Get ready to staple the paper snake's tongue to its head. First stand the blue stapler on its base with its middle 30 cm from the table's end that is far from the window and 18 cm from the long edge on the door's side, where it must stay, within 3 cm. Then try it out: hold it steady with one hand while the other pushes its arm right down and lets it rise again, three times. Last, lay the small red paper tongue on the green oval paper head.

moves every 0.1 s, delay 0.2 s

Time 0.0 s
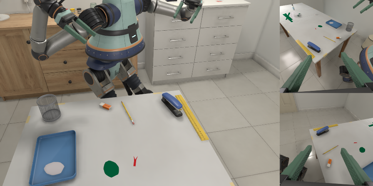C537 R448580459577560477474496403080e376609489 L554579516452556432414487550080e576597607

hold
R508500495500501500500
R520500487500503500500
R531500480500504499500
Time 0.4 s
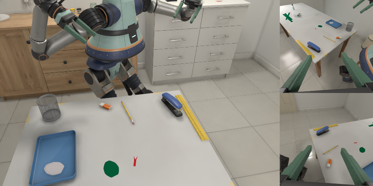C537 R448580459577560477474496404080e376609489 L554579516452556432414487550080e576597607

R538500475501505499500e500480476
R541500473501506499500e502475471
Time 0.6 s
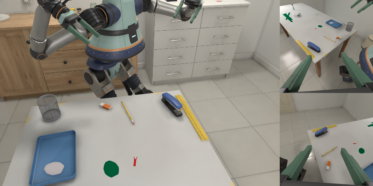C537 R453580456576560475471496404080e375607487 L554579516452556432414487550080e576597607

R541499472500506499500e504474470
R542499472500506498500e509473468
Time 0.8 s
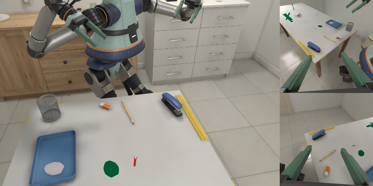C537 R462580450575560473468498405080e375602482 L554579516452556432414487550080e576597607

R543500473500506498500
R543502475500507498500
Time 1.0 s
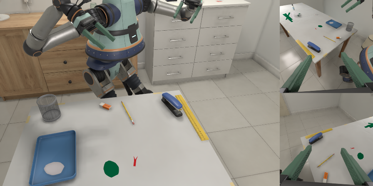C537 R471580444575559470464498407080e376596475 L554579516452556432414487550080e576597607

R544503478500507498495
R545506482500508498500
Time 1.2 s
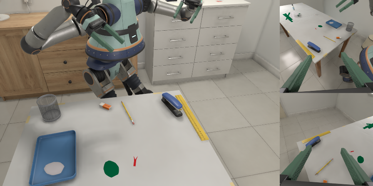C537 R481580438574559467460499408080e379590468 L554579516452556432414487550080e576597607

R546510487500509499500
R544513493500512499500
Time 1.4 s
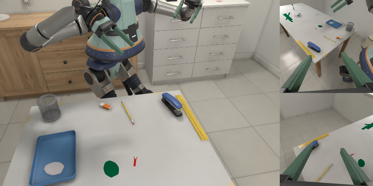C537 R488581434573558464456499410077e384584460 L554579516452556432414487550080e576597607

R543516499499515499500
R540519507499517499500
